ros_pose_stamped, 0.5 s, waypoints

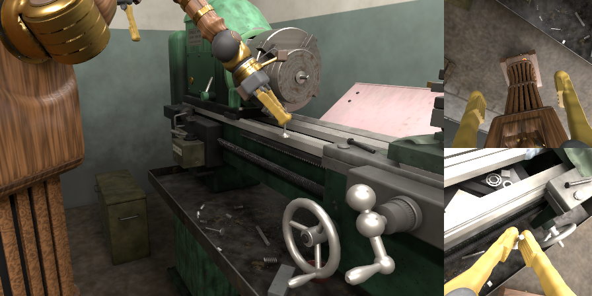R 335 -552 402, 1 -65 -76, -100 -2 0, 3. L 426 -61 595, 0 0 -100, 0 -100 0, 100. Camera -420 -651 538, 92 30 -27, 31 -95 -1
right_pose: {position: {x: 0.3350, y: -0.5521, z: 0.4023}, orientation: {x: 0.670, y: -0.658, z: 0.244, w: 0.242}}
right_gripper: {position: 0.0030}
left_pose: {position: {x: 0.4256, y: -0.0611, z: 0.5948}, orientation: {x: -1.000, y: 0.000, z: 0.000, w: 0.002}}
left_gripper: {position: 0.1000}

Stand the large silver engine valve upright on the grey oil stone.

right_pose: {position: {x: 0.3355, y: -0.5523, z: 0.3429}, orientation: {x: 0.670, y: -0.658, z: 0.244, w: 0.242}}
right_gripper: {position: 0.0001}
left_pose: {position: {x: 0.4254, y: -0.0612, z: 0.5357}, orientation: {x: -1.000, y: 0.000, z: 0.000, w: 0.002}}
